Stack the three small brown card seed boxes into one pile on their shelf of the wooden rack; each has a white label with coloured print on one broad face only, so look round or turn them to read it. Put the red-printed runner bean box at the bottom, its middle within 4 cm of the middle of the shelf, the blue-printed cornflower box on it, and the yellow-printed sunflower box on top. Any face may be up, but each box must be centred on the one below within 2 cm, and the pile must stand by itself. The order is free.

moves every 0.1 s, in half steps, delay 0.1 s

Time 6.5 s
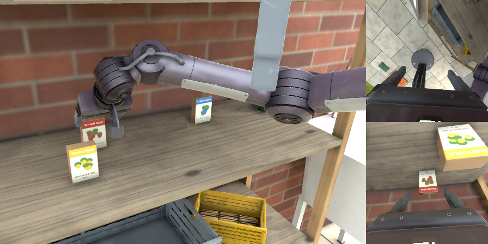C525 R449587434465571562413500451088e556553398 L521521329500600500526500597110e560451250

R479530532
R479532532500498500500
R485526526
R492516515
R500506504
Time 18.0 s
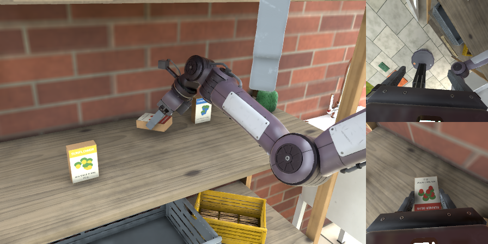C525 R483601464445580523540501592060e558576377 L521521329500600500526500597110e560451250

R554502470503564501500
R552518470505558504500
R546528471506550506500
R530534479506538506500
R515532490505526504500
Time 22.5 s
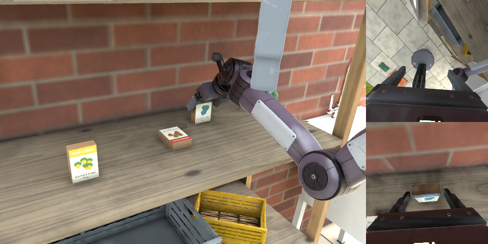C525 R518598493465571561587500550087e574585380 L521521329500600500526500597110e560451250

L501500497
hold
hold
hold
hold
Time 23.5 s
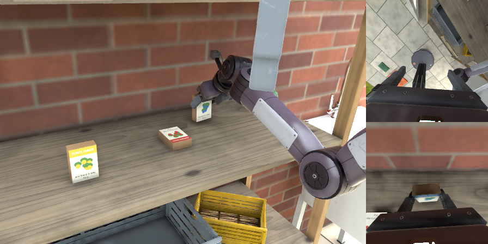C525 R518596492465571561581491557061e575585381 L521522329500600500526500597110e560451250

R488456461531440449500
R481460453533434443500
R478468451533434443500
R478474451533434443500
R477484449533434443500
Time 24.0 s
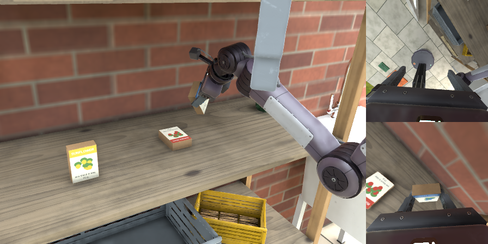C525 R514586482465570562528445579060e586586386 L521521329500600500526500597110e560451250

R477492449533434443500
R477498449533432443500
R480502450533432443500
R480512450533434443500
R480518450535434442500
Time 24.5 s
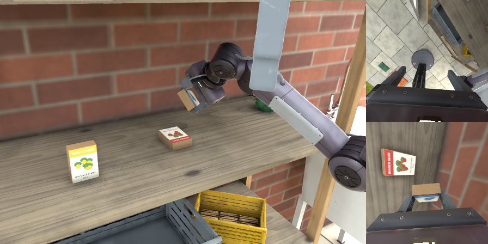C525 R506585468464570561439433542060e594585390 L521522329500600500526500597110e560451250

R480526450533434443500
R480534450533434443500
R481542453531436444500
R486546462530442450500
R491542475525450457500
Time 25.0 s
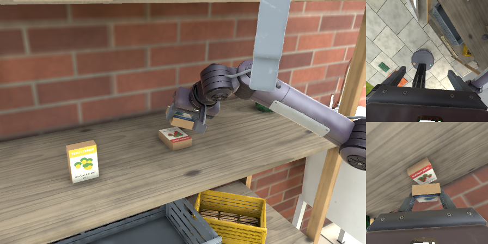C525 R501594456465570562407471480060e601579399 L521521329500600500526500597110e560451250

R497534486519460467500e510472527
R501522493510478481500
R502512495
hold
R501496497501500502500
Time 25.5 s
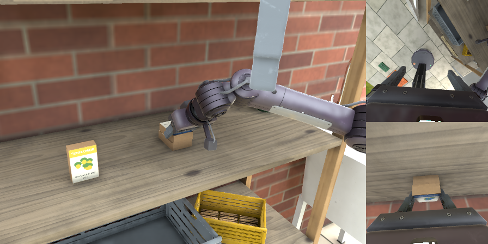C525 R499603452465571561413500450060e604573405 L521521329500600500526500597110e560451250

hold
hold
R504498498500500500517
hold
hold
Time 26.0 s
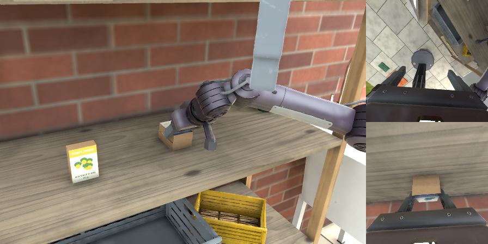C525 R499603453464570561413500450060e605572405 L521521329500600500526500597110e560451250

hold
hold
hold
R503494496500500500511
R503482494
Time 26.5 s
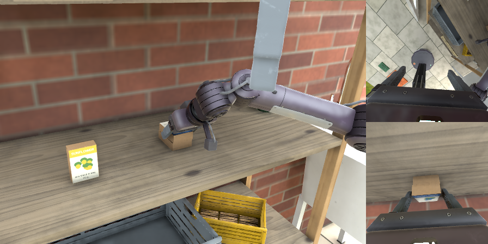C525 R499603453464570561413500450084e605572405 L521522329500600500526500597110e560451250

R504468491
R503454485
R498446476
R482448462
R464458447500502500500
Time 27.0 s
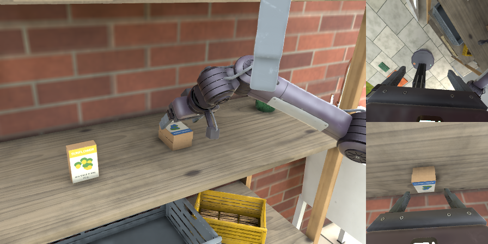C525 R499593449464570561413500450088e600576402 L521521329500600500526500597110e560451250

R449468432
R440476423
R436482421
R436486421500502500500
R436490421
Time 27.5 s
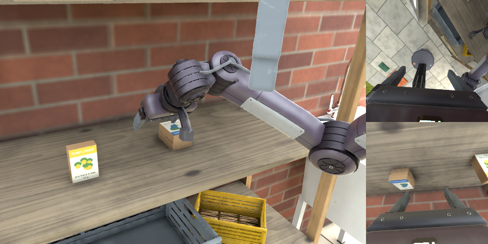C525 R483586429465571562413500451088e583579395 L521522329500600500526500597110e560451250

R435492422
R433494423
R433498423
R432502425
R434504429
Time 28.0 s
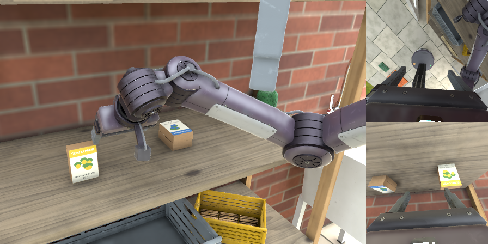C525 R464585409466571562412500452088e565573390 L521522329500600500526500597110e561451250

R445506445
R463506465
R482504483498500501500
R494502494
hold
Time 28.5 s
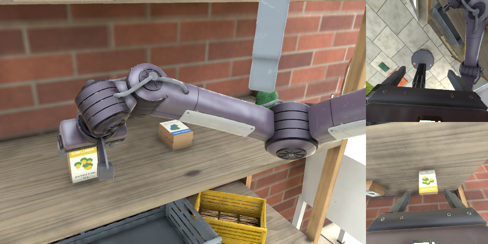C525 R452587399466571562412500452088e554566385 L521522329500600500526500597110e561451251

hold
hold
hold
hold
R494512510
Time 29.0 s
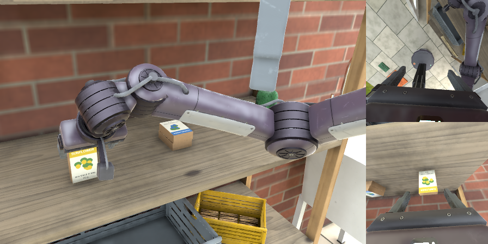C525 R452587399466571562412500452088e554565385 L521521329500600500526500597110e561451251

R486526524503498501500
R481536533
R480540534500496500500
R483530527
R491520516
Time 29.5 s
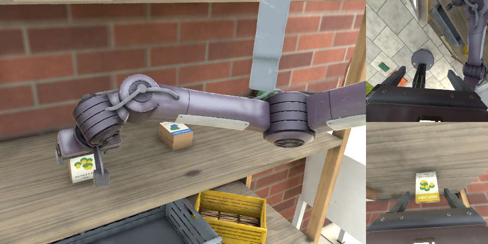C525 R447596407465570562413500450088e553561389 L521522329500600500526500597110e561451251

R498508505
R502500499
hold
R503498496500500500470
hold
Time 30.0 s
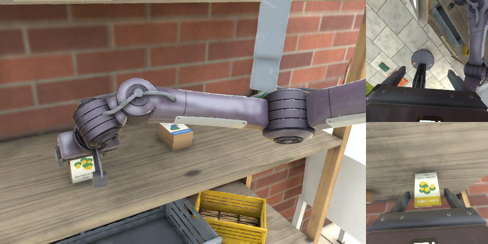C525 R446598408464570561413500450088e552560389 L521521329500600500526500597110e561451250

hold
hold
hold
hold
hold
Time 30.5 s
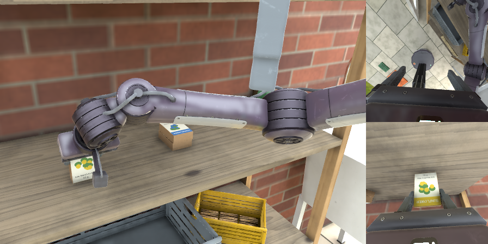C525 R446598408464570561413500450061e552560389 L521522329500600500526500597110e561451250

hold
hold
hold
R503490496498506505496
R505480497494514510500
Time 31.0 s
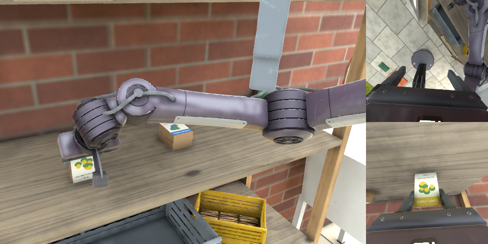C525 R446598408464570562413499450061e552560389 L521521329500600500526500597110e561451250

R514466501486526524500
R525456509479540537500
R541450525475550543500
R552448538473556547500
R559454545472558549500
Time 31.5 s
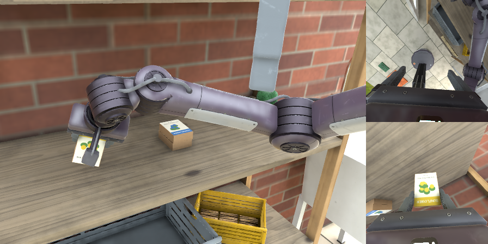C525 R452588413464571561407465486060e557565391 L521521329500600500526500597110e561451250

R562462546471560552500
R562472546471560552500
R562478546470560550500
R560486547470562553500
R561492549470562553500
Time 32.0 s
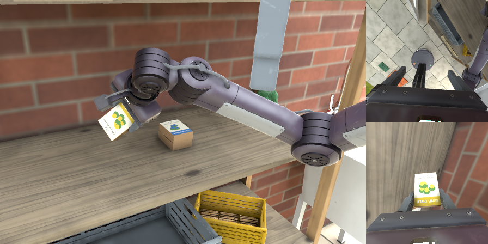C525 R469580426464571561446431548060e571574394 L521521329500600500526500597110e560451250

R561500549470562553500
R560506547470562553500
R560514547471562552500
R561520545471562552500
R558528544471560552500
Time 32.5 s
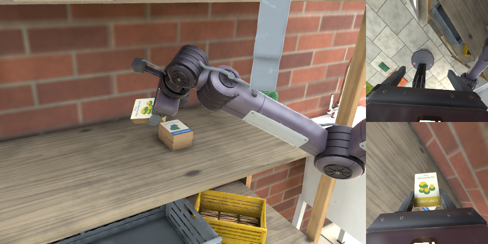C525 R486582441465571561522442579060e585581393 L521521329500600500526500597110e560451250

R555536543470560550500
R550544537471558548500e514528458
R541546530475554546500
R526542518478546539500
R513534507482536530500
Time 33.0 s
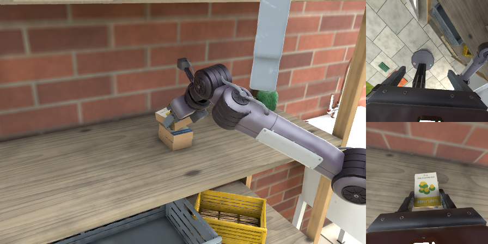C525 R498592451465571561576483563060e592589384 L521521329500600500526500597110e560451250

R506520499491520516500
R504510498498506505500
hold
hold
hold
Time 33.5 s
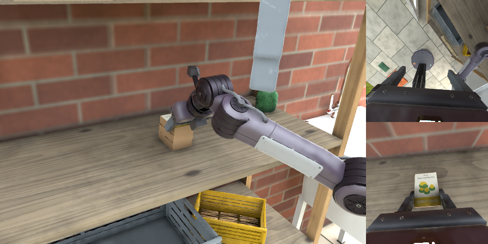C525 R500598452465571562587500549060e591591379 L521521329500600500526500597110e560451250

hold
R499492498503500501500
R496484502509500504500
R495480507516498509500
R494482510523498513500
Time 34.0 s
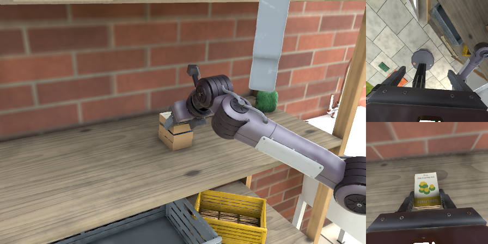C525 R499596453463567565587500549060e591591379 L521522329500600500526500597110e560451251

R493488513526500515500
R495496512524500514500
R496502505515500510500
R500506500
R501504497
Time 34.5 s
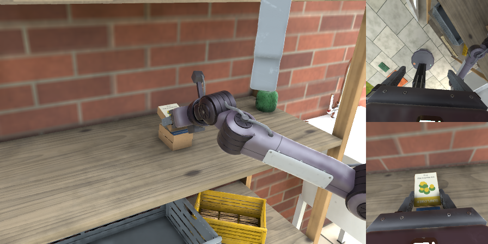C525 R497595456457550575587501550060e596593376 L521521329500600500526500597110e560451250

hold
hold
R502488499503500501500
R500476500505500502500
R497466504510500506500
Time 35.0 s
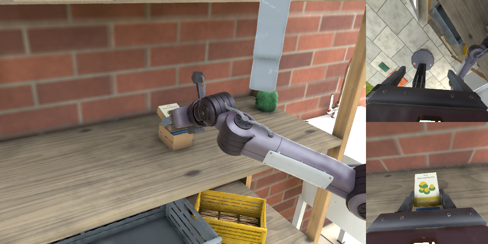C525 R497594457457549576587500550060e596593376 L521522329500600500526500597110e560451251

R497466506516500509500
R497470506520500512500
R497476506517500511500
R499490503510500506500
R500502500
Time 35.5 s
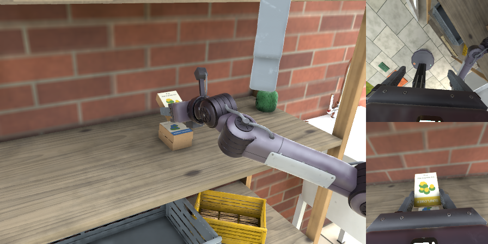C525 R496587459453534582587500550060e598593377 L521521329500600500526500597110e560451250

R501504497
hold
hold
hold
R506502490489500492500
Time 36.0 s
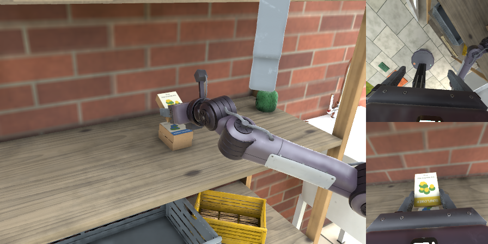C525 R496589459453533582587500550060e598593377 L521522329500600500526500597110e560451250

R511508483475500484500
R513512477468500483500
R513518474467500481500
R513520477469500480500
R513520482471500484500
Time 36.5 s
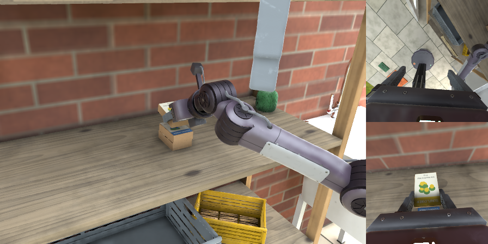C525 R498593454460559570587500550060e594592378 L521522329500600500526500597110e560451250

R508520486480500488500
R504518491489500492500
R504512495
R503506496
hold
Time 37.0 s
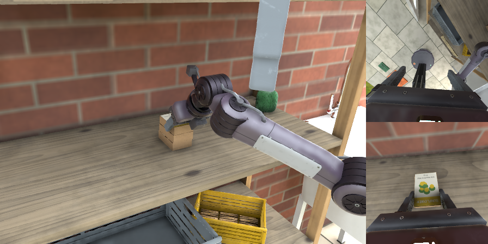C525 R500598452465571561587499550060e590591379 L521522329500600500526500597110e560451250

R503500496
hold
hold
R502500499500500500517
hold
